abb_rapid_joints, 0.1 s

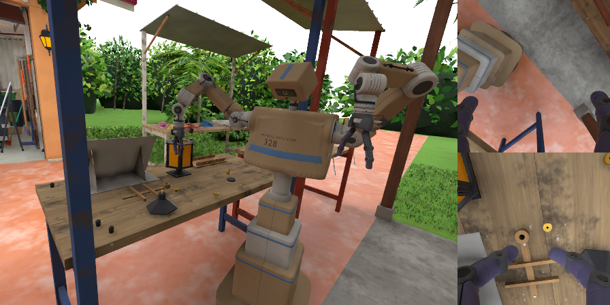R joints 1 130 -17 118 -56 27 57, 249 -523 203, -1 0 -100, 46 89 -1, 35, tips 0 -26 146, 0 25 146. L joints 156 34 -121 111 -84 51 10, 315 284 359, 0 0 -100, 82 57 0, 126, tips 0 75 146, 0 -74 147. Torso joints 494. Base. Camera 1135 238 515, -86 -44 -24, -47 88 9
T_ROB_R: MoveAbsJ [1.4,129.7,-17.0,117.9,-56.5,27.4,57.3], vmax, fine, tool0;
T_ROB_R: g_MoveTo 34.7;
T_ROB_R: Set_thumb [0.0,-25.9,145.8];
T_ROB_R: Set_index [0.0,25.4,146.0];
T_ROB_L: MoveAbsJ [156.1,34.4,-121.0,111.2,-83.8,50.6,9.7], vmax, fine, tool0;
T_ROB_L: g_MoveTo 126.1;
T_ROB_L: Set_thumb [0.0,75.0,146.2];
T_ROB_L: Set_index [0.0,-74.0,146.6];
Set_torso [494.1];
Set_base [0.0,0.0,0.0];

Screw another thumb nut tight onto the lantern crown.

T_ROB_R: MoveAbsJ [-6.7,128.9,-14.5,118.2,-50.6,23.0,39.0], vmax, fine, tool0;
T_ROB_R: g_MoveTo 34.8;
T_ROB_R: Set_index [0.0,25.5,146.0];
T_ROB_L: MoveAbsJ [156.3,34.3,-121.1,110.9,-84.0,50.8,9.3], vmax, fine, tool0;
T_ROB_L: Set_thumb [0.0,75.0,146.1];
Set_torso [492.6];
Set_base [-0.2,0.0,0.0];
